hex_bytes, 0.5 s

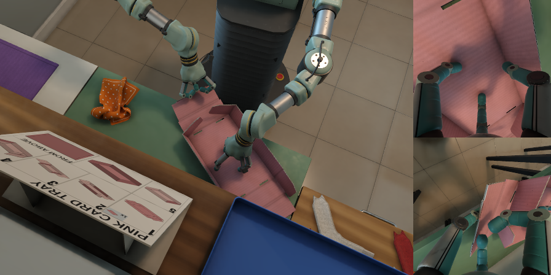R 4 1147 655, 21 90 -38, 19 -42 -89, 11, tips 0 -2 147, 17 10 108, -17 10 108. L 110 1165 400, -25 95 -18, -78 -31 -54, 83, tips 0 50 147, 42 -25 147, -42 -25 146. Base. Camera 1191, 3 92 39, 100 -3 0

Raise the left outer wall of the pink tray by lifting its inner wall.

7FCA178317E6809803EC980080C7F68008008008008008008008008008008008004A580080080081080F8007F07FD809800800800
